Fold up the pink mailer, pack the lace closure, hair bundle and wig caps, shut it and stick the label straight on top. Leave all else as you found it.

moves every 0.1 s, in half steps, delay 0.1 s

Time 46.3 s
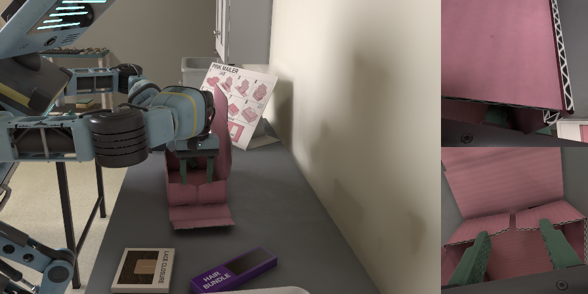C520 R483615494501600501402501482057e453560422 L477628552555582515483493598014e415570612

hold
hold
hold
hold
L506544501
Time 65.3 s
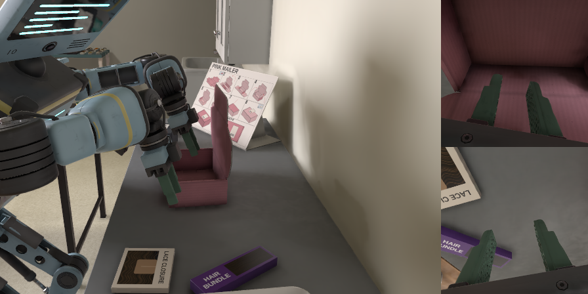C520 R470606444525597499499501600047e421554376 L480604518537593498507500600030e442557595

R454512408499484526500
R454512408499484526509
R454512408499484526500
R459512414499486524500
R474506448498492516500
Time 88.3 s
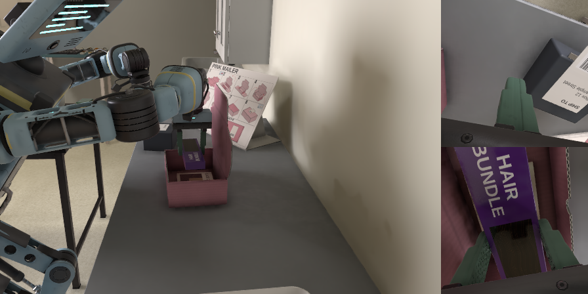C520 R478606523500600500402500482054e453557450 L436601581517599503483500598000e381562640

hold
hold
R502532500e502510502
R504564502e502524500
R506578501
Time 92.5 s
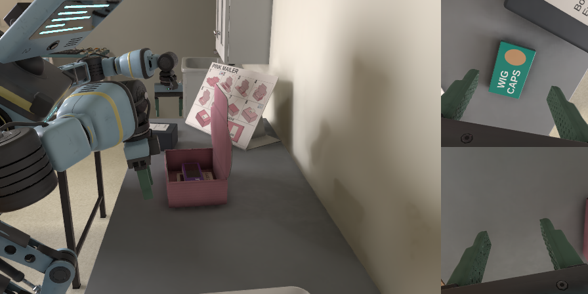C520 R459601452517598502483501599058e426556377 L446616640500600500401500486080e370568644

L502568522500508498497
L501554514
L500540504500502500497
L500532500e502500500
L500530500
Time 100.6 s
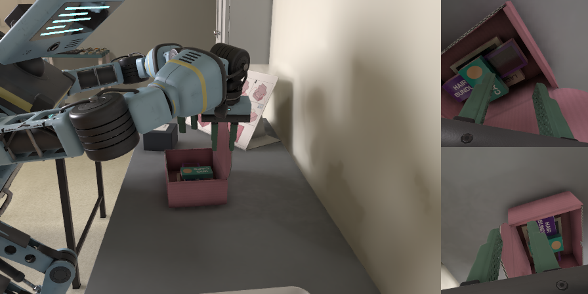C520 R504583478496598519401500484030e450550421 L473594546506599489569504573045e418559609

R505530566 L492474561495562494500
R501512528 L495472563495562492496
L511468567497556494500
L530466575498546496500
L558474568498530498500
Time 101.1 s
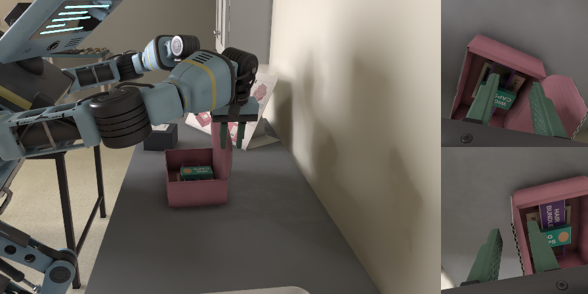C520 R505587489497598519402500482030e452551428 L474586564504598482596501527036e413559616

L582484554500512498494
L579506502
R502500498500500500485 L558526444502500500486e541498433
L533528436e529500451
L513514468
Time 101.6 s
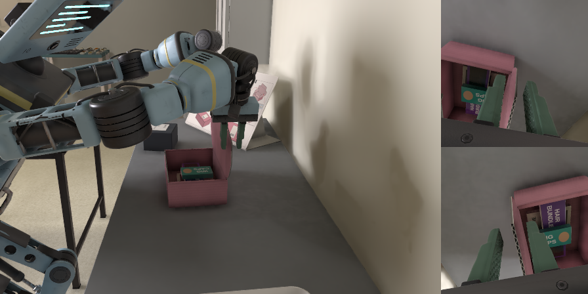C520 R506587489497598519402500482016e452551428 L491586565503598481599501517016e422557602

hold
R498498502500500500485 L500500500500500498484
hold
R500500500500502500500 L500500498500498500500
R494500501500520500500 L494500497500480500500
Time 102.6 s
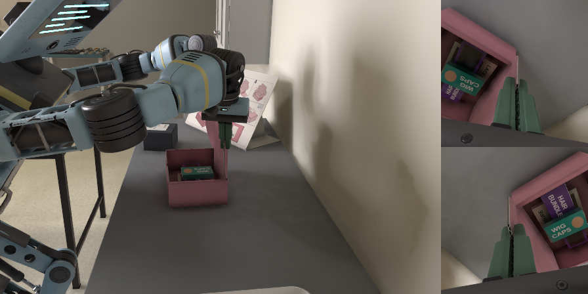C520 R501587489506598518404501528002e450550420 L487587561512598485580500560002e418558608

R479500514498566502500e494482497 L488500481500432500500e495490507
R480500516498566502500e497482506 L488500479500432500500
R482500518498566502500e497480512 L492500479500434500500
R484502520498566502500e498480518 L493500477500434498500
R486500522498566500500 L497500476500434498500
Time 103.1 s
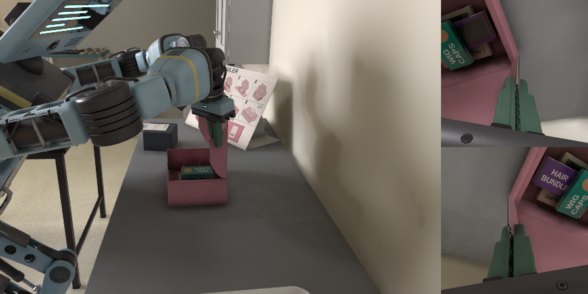C520 R496587493515598512438500579002e449546421 L484588556518598494531500595002e418556608

R488500523498566502500 L500500478500432498500
R490502523498566502500 L502500478502432500500
R492502523498566502500 L504500477502434500500
R496502519500546502500 L504500483502454498500
R499500508498520502500 L501500494500480498500
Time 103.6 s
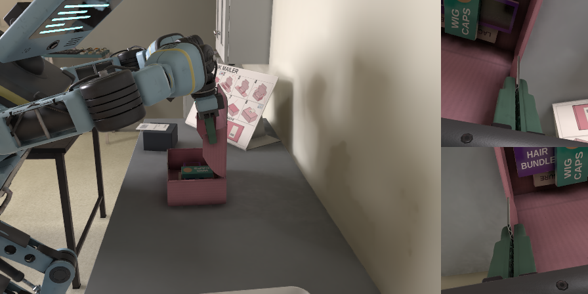C520 R494587498520598501494500600002e450543429 L484588550518598505471500596002e422554600

hold
hold
R498502500500500502500
hold
hold
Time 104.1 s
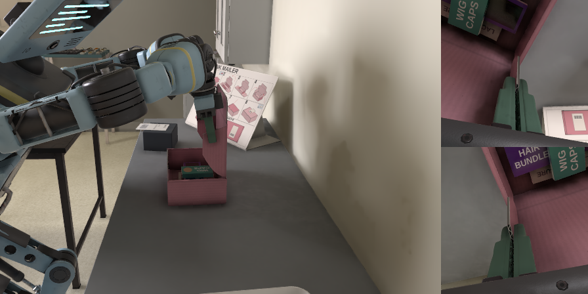C520 R494587499520598501498500600002e450543429 L484588550518598506467500594002e422554600

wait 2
Re500500502 L492498497e496492502
R498502500500500500500 L483500494502500496500
R492508499502500484500e494490479 L479508492506500479500
R484518498504500465500 L481520492508500463500
R481526496507500455500 L481528494509502453500
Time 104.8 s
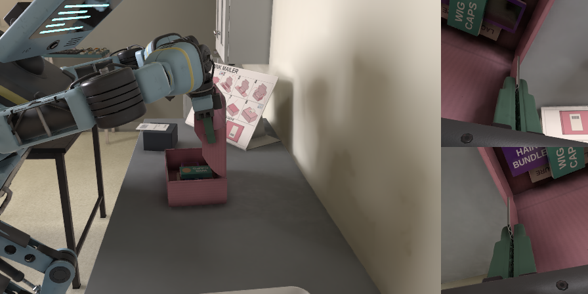C520 R492588499529596502498498600002e448541424 L480589549526596508466501594002e419554605

R481530496507500455500 L483532494511502453500
R486534498507500455500 L487536495511502453500
R490536497507500455500 L489538495511502453500
R492540499507500457500e503516492 L492540497511502453500e493524511
R494542499507500457500e508522503 L496542496511500455500e500528504
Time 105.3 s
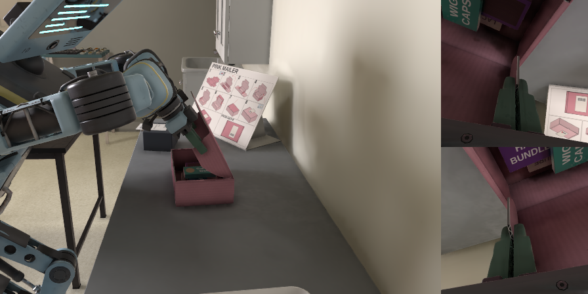C520 R488596498567574509496492600002e447543417 L476597548565575514469509595002e415560613

R496544498507500457500e513532511 L500544498511500455500e506538497
R498542500508500461500 L502544498511500457500e509542491
R500528502506498477500 L502528498507500473500
R500512502501498494500
L502502498
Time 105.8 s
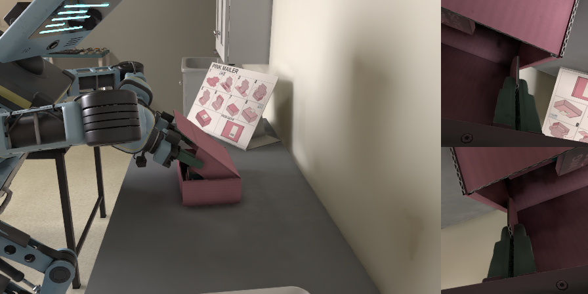C520 R487604497587547512493488599002e450550420 L475606548585549518472513595002e416568613

L502502498502500500500
hold
L502502498502500500520
hold
hold
hold
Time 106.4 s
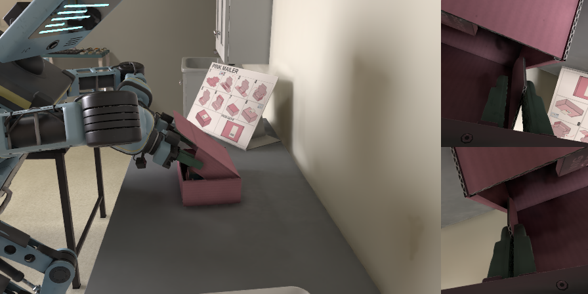C520 R487604498587547512492488599002e450550420 L476606547585548519472512595022e416568613

L494498503
L460478506
L425456518500502502505
L432452545509512507500e444462562
L461460569518526514510e411456586
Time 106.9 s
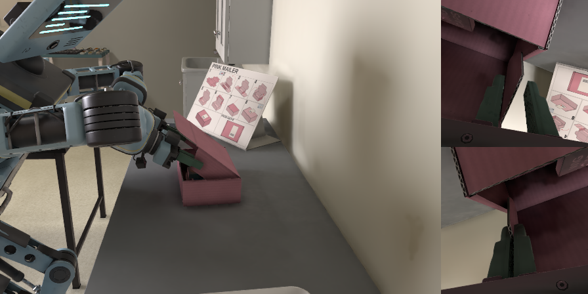C520 R487604498587548513492488599002e450550420 L464599552585550517476509597027e410564620

L488468560527542525500e404454581
L502470534534552533510e419454555
L510470517538558534500e443452530
L509472513538560534509
L511472513538558534500
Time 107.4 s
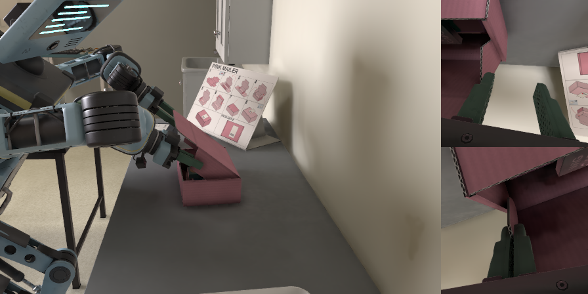C520 R487604498587548512492488599002e450550420 L464591562572569497524479595056e391552633

L511470511538558536507
L516466502538560536500
L521462492538560534505
L530458479540560534500
L535456466538558534500
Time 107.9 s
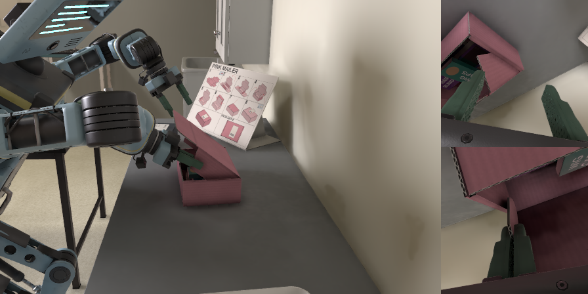C520 R487604498587548512492488599002e450550419 L469581561543590494576468556068e398542625

L536462442533552531500e576456403
L535470418527542523500e573456390
L531486398518526514500
R502504502500500504520 L526500387511514509500
L524508383507510505500
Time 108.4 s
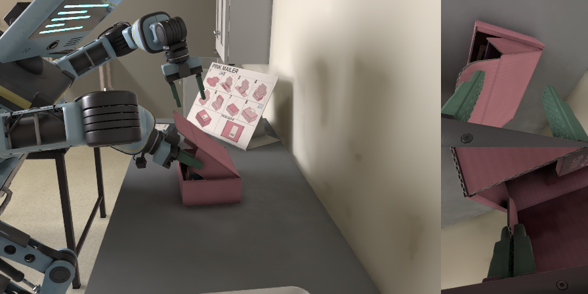C520 R487604498587548512492488599002e450550420 L476575541524597502594476523068e417533596

L520508389504508504500e537496397
L505512429
R494496497 L491516473
R464476482 L490514499
R439458460500498500497
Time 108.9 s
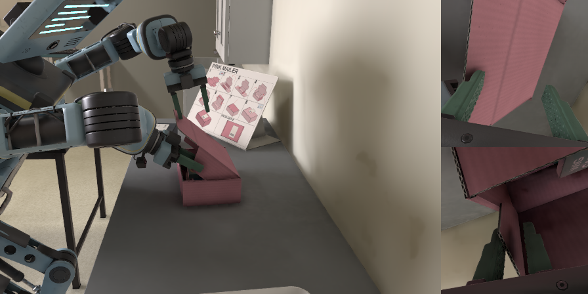C520 R484603496586549512493488599022e449549418 L478578522522597504596478518068e422534583

R465462431503494508500e460474412
R513480418506490519491e442490371 L498504498
R556500442512484535500e441508384 L490518497500502504500
R578512476517478546496e455512420 L481534496499502506500
R582516495519476548500e478518460 L480542498499500508500
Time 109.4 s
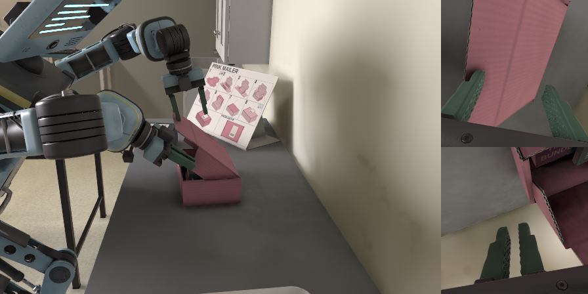C520 R486598482574563524486480597006e437548393 L476580522521598504596479517068e422535584

R578510500519476544494e496532480 L482538498499498508500
R571512507519476542500e517548506 L481538496499500508500
R568516517519476542500e533554531 L483540496499500506500
R564520531517476542500 L486540498499500506500
R553520549516478539500 L490536499499500506500
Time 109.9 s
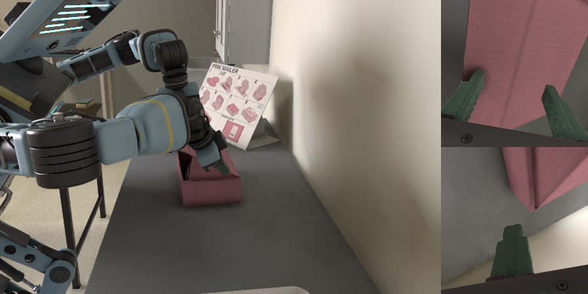C520 R507602484536580548479457588000e443559397 L471591521514599503597486518068e424540586

R545522560514482533500 L490536499499500506497
R537522560511484529500 L492532499498500504500
R530518553510488523500 L494528499498500504500
R525516546508490519500 L496524500
R523514542506492517500 L498522500500500502500e500504502
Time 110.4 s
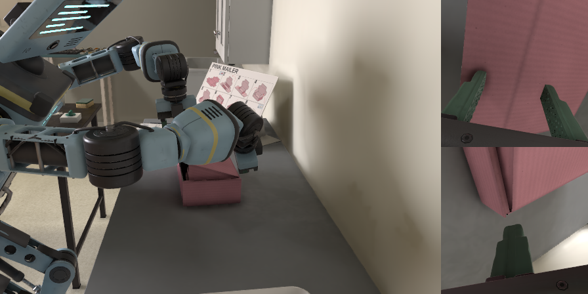C520 R517607498505579561481441579000e453567421 L469599521508600501598492518065e425544587

R521514544506492515500 L498522500500500504500
R507520564505494512500 L496530498499500506500
R488526592503498508500 L496542498499500506500
R475530607e496510573 L496548498499500506500
R471528608e493508567 L496548500499500506500
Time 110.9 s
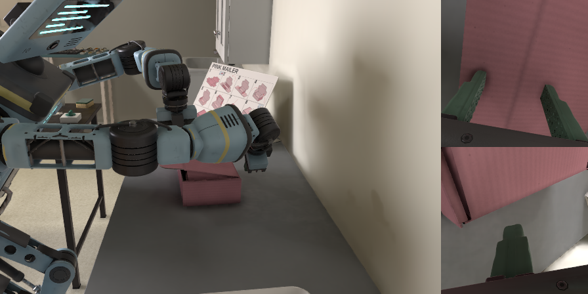C520 R517613517492577564483436575000e454572446 L467607520503600501598497518065e427549586

R472522575e496508535 L498536500498500504500
R475516531e501506490
R484508500 L500504500
hold
hold
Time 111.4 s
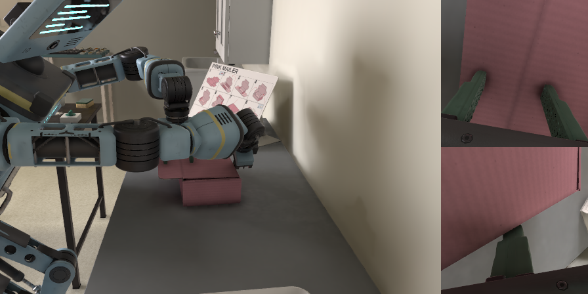C520 R511617529493577564483436575000e454573447 L467613520501600500598499518065e427552587

hold
L502508500504502481500
R498498498502500500500 L502516500508502463500
L504518500507500455500e491476509
L506520501507500455496
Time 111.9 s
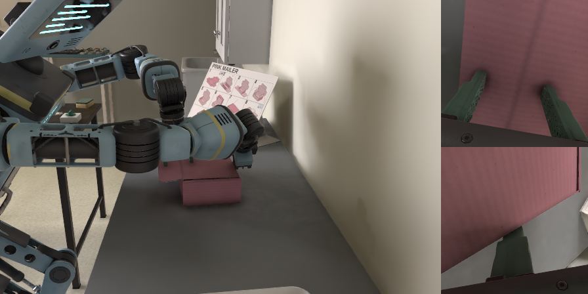C520 R511617529493576564483436575000e454573446 L467615520522598504596478517065e426548588

L510520501507500455500
L510518501508500461500
L506510501504500496500
L504504502495500533500
L502496502491500549500
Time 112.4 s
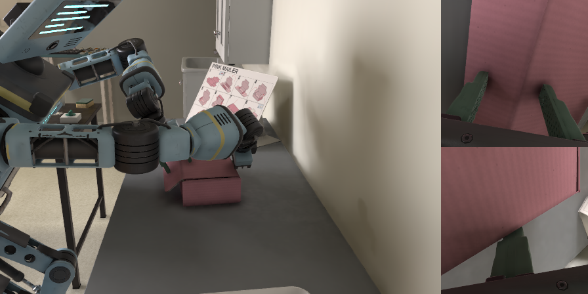C520 R511617529493576564483436575000e454573446 L468616520538592507591462516061e425547588

L500494502491500549500e507518493
L490496499493500531500
L477500496497500512527
R500500500 L465504494
L467504493500500500539
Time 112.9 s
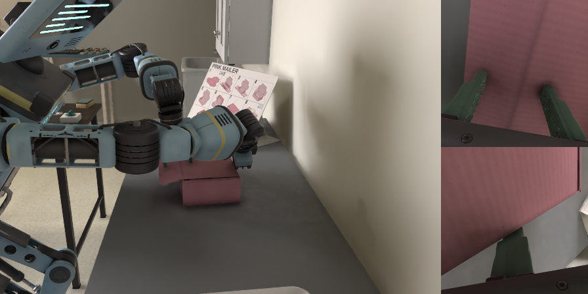C520 R511617529493576564483436575000e454573446 L465615520511599502598489517079e426549588

L479502496
hold
hold
L500500500500500500500
L502506500503500490500
